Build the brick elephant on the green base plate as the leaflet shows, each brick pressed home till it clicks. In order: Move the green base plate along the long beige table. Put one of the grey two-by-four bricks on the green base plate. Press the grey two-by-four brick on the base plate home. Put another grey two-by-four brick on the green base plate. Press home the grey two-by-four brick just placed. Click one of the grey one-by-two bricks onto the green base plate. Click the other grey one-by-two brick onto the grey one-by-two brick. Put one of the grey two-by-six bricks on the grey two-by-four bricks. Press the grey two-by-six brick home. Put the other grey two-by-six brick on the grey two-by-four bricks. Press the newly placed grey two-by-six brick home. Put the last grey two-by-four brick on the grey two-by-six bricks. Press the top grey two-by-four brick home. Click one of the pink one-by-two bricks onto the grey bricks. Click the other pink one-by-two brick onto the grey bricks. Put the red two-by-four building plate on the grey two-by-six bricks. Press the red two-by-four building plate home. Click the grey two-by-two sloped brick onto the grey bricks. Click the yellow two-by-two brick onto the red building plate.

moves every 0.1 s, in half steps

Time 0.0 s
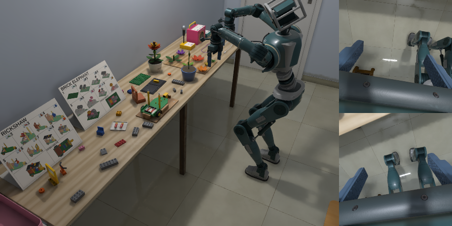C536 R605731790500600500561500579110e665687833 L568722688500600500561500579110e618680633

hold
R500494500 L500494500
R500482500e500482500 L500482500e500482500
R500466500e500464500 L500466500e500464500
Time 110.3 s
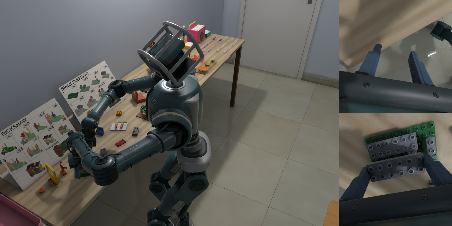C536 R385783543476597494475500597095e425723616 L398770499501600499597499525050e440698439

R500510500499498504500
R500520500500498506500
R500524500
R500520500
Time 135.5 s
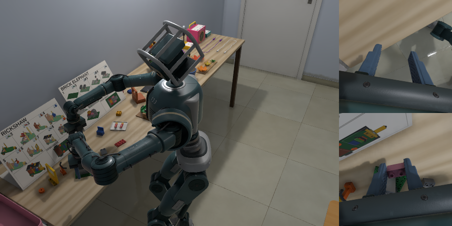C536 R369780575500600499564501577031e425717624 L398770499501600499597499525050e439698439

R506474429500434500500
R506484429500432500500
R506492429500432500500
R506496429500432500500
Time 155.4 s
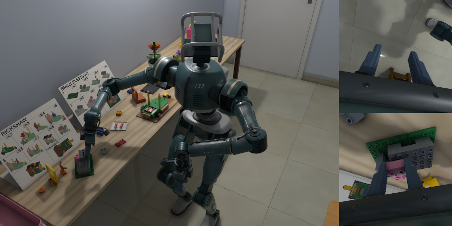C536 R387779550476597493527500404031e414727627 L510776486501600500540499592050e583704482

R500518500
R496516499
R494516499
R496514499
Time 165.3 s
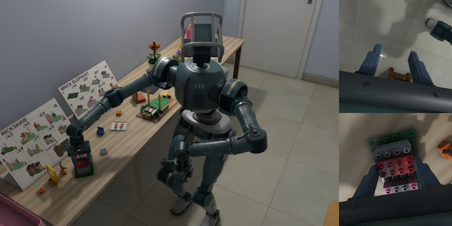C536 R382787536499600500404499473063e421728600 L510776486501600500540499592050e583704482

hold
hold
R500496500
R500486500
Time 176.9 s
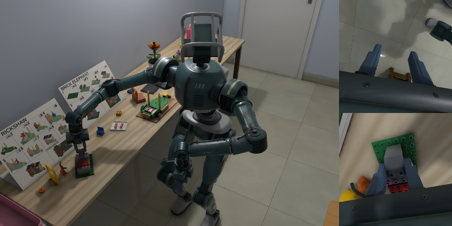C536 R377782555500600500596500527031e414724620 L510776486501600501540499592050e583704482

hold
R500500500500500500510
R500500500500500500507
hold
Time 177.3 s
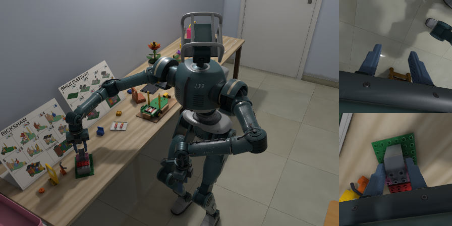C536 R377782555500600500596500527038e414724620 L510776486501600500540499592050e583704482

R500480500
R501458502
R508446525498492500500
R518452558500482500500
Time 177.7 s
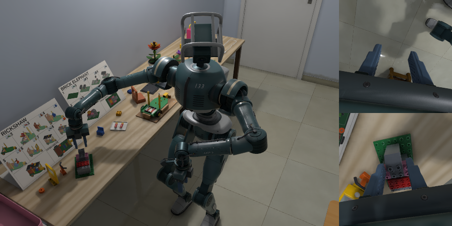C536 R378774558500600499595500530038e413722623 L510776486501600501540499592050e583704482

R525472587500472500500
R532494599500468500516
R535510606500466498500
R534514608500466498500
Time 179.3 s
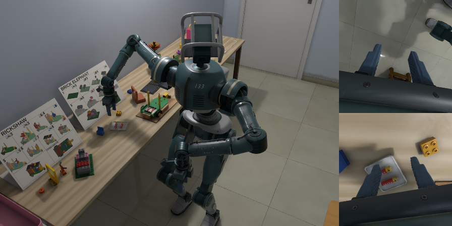C536 R407782645500600500530500595054e446688693 L510776486501600501540499592050e583704482

R529524594500470500500
R528532586500472500500e539478516
R519538561500480500500e520500511
R510542534e498508501
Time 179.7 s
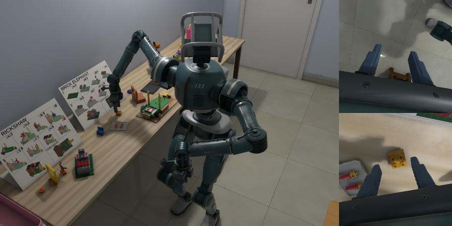C536 R412788660500600499514501599054e454683696 L510776486501600500540499592050e583704482

R503530511500496500500e490508498
R501512504
R500500500
hold
hold
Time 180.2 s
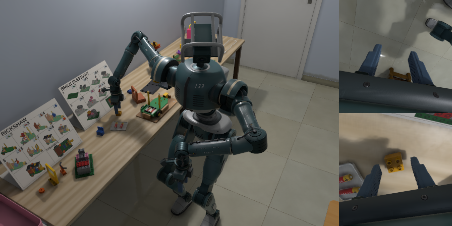C536 R412792661500600499513501599054e452684696 L510776486501600500540499592050e583704482

R500510498502500499500
R503522497
R503528497
R500526498
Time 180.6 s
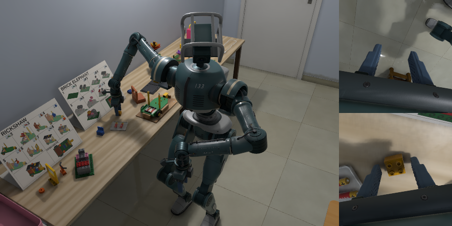C536 R413795661500600500512500599054e450685695 L510776486501600501540499592050e583704482

R500516498
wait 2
R500500500500500500460
R500500500500500500460
R500500500500500500460
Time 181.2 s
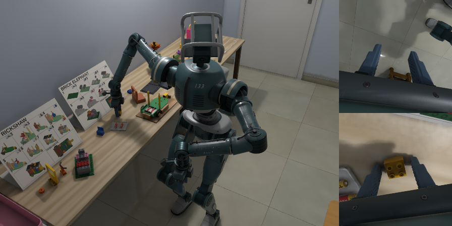C536 R413797661500600500513500599054e448686694 L510776486501600501540499592050e583704482

hold
hold
R500500500500500500460
R500500500500500500461
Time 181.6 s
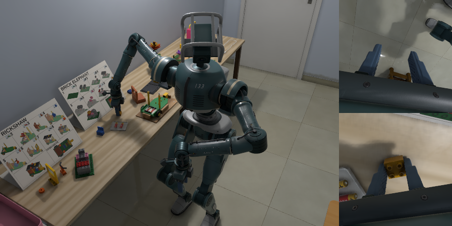C536 R413797661500600500513500599031e448686694 L510776486501600501540499592050e583704482

hold
R500498500
R500480500
R499454498
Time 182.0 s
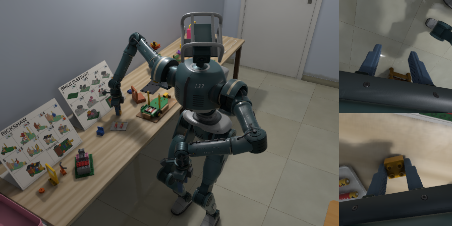C536 R413795661500600500513500599031e449686695 L510776486501600501540499592050e583704482

R494434482502498500500
R490426458500496500500
R483442430500494500500e490508498
R476462407500492500500e462530488
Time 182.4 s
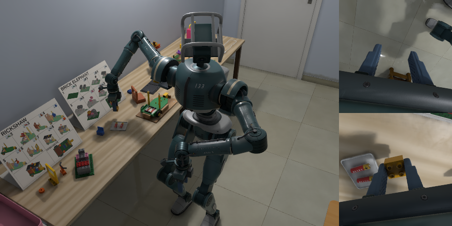C536 R410782650500600501509499600031e452683695 L510776486501600500540499592050e583704482

R474478392500490500500
R475486390500490500500
R475488390500490500500
R475488390500490500500
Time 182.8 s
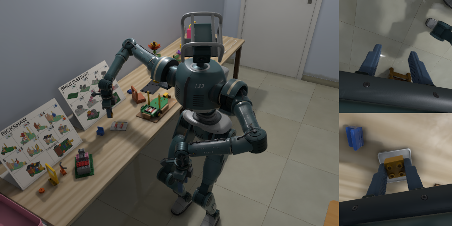C536 R405779630500600501503499600031e439693689 L510776486501600500540499592050e583704482

R472488392498492500500
R472488392498492500500
R474488392500490500500
R475488390500490502500
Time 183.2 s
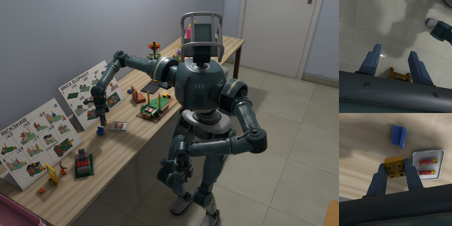C536 R399776605501600501495499600031e425706675 L510776486501600500540499592050e583704482

R475488390500490502500
R474488392500490500500
R474488392500490500500
R474488392498490501500e471530397
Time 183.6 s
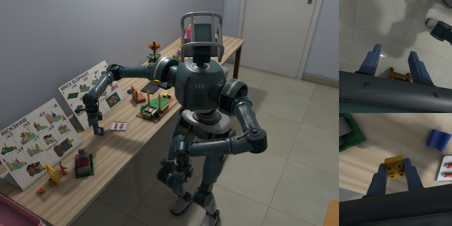C536 R393773582501600501488499599031e416718656 L510776486501600500540499592050e583704482

R474490392498490501500
R474488392500492502500
R476490393500490500500
R474490392500490500500
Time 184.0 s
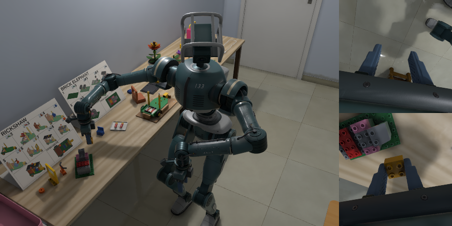C536 R388771560501600501481499598031e413722632 L510776486501600500540499592050e583704482

R475496395500490500500
R476506399500492502500
R479526414498492501500
R483546431498494501500
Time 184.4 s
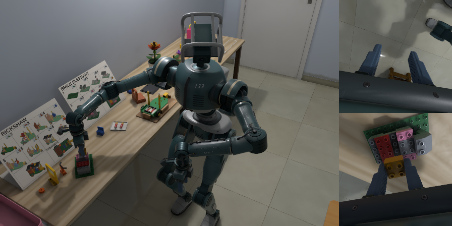C536 R383774540501600501475499597031e416721609 L510776486501600500540499592050e583704482

R490554460500496502500
R494552484
R496536499
hold
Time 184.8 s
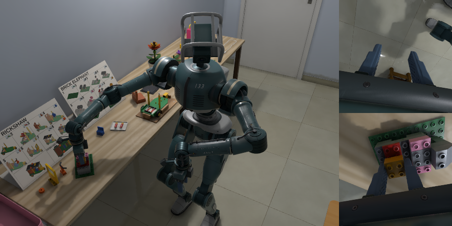C536 R382782537500600501474499597031e419724601 L510776486501600500540499592050e583704482

R500502500
hold
hold
R498500500
R497502497498500501500
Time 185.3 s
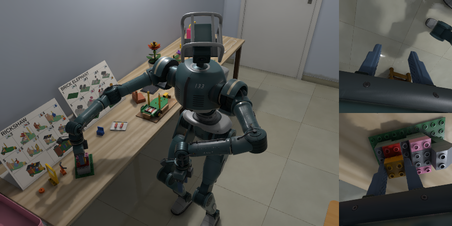C536 R382782537500600501474499597031e419724601 L510776486501600501540499592050e583704482

R497506497497500503500
R498510500
R500516500
R502522500
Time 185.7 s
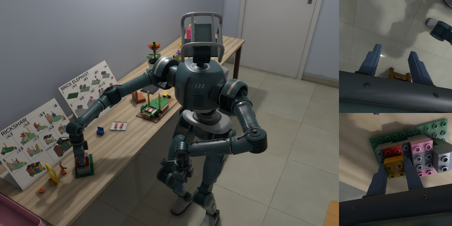C536 R382784536498600500474500597031e419725601 L511776486501600500540499592050e583704482

R502522500
hold
R502510500
R502504500
R502502500
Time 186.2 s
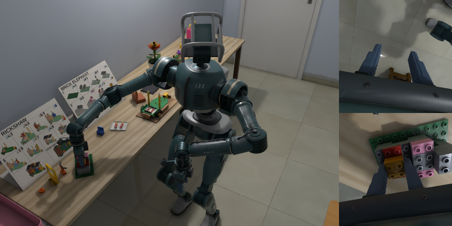C536 R382785536498600499474500597031e419725602 L510776486501600500540499592050e583704482

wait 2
R500502500
R500504500
R500510500
R500514500
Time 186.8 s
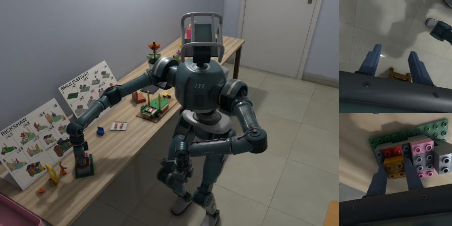C536 R382785536498600500474500597031e419725601 L511776486501600500540499592050e583704482

R500520500
R500522500
R500524500
R500526500
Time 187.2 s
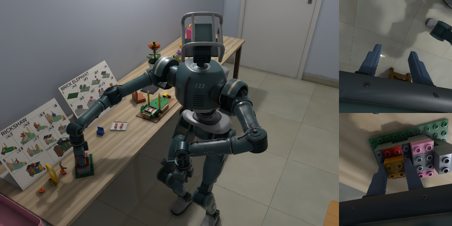C536 R382785536498600500474500597031e419725601 L511776486501600500540499592050e583704482

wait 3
R500528500
hold
hold
R500526500
hold
hold
R500516500
R500506500502500499510 L497498497500500500540
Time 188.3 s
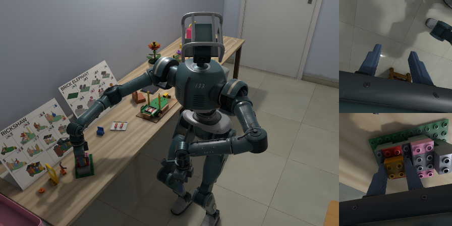C536 R382785536498600499474500597031e419725601 L511776486501600500540499592050e583704482

R500504500502500499507 L496478499500500500540
R502500500 L498452500500500500540
R507478506 L500424500500500502538
R514458512 L500414500
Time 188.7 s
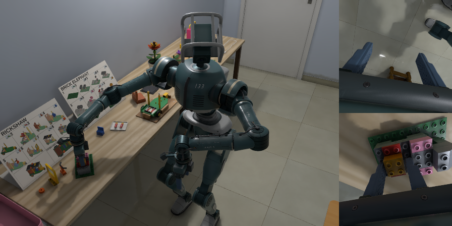C536 R383783537499600500474499597038e419725602 L510764486500600500540500592084e584701482

R535446525 L498426500
R558442540 L498448500
R570444551 L500474500
R573444554500500498540
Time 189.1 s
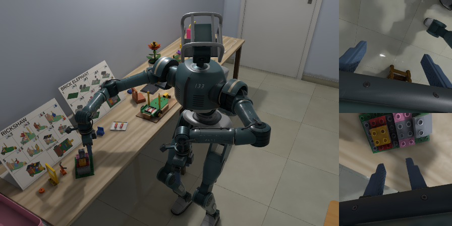C536 R394771545498600500474499597038e414722615 L510755486500600500540500592100e585697482

R575446554500500498540
R575446554500500498540
R573448552501500496540 L500500500
R568452548501500496540
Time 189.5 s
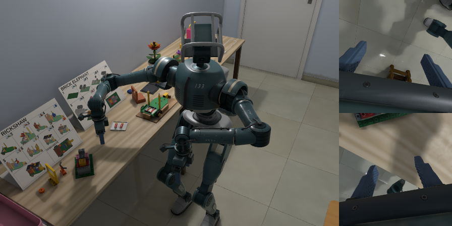C536 R410760556499600500474500597071e412720628 L510755486500600500540500592100e585697482

R554462539500500498533
R539474526
R519488513
R507496506
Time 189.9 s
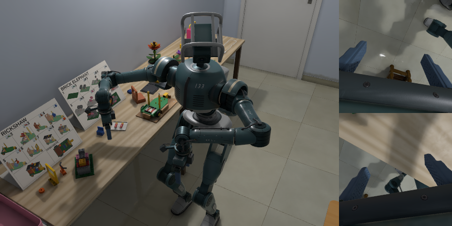C536 R416755561500600500474500597100e412718633 L510755486500600500540500592100e585697482

R502500500502500499500
R500500500
hold
hold
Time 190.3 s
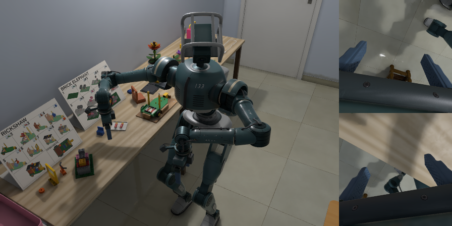C536 R417755561500600501474499597100e412718633 L510755486500600500540500592100e585697482

hold
hold
hold
hold
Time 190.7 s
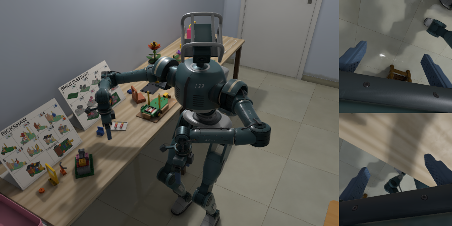C536 R416755561500600501474499597100e412718633 L510755486500600500540500592100e585697482

hold
hold
hold
hold
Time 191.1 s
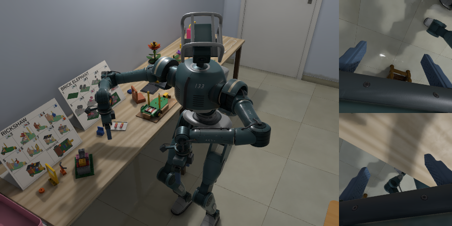C536 R416755561500600501474499597100e412718633 L510755486500600500540500592100e585697482

done
